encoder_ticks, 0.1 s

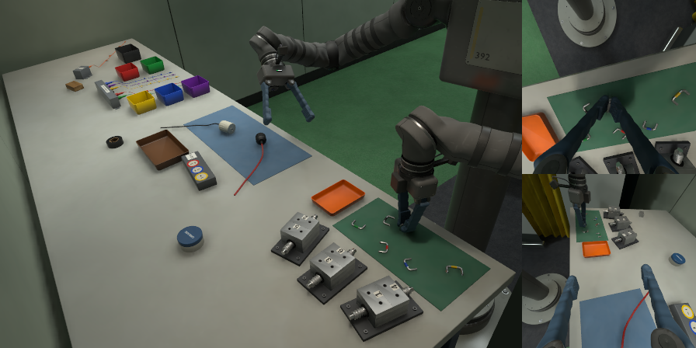R joints 6 57 15 105 134 -100 142, 487 -376 161, 37 70 -61, 93 -26 27, 124. L joints 68 17 -77 93 110 -119 81, 507 14 18, 0 0 -100, 52 85 0, 1. Camera 1127 309 667, -48 -64 -59, -74 66 -11
2112,2702,2218,3247,3569,913,3664,124,2823,2244,1173,3104,3297,690,2971,1

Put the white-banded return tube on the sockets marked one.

2112,2702,2218,3247,3569,913,3664,124,2801,2239,1202,3104,3296,657,2748,0
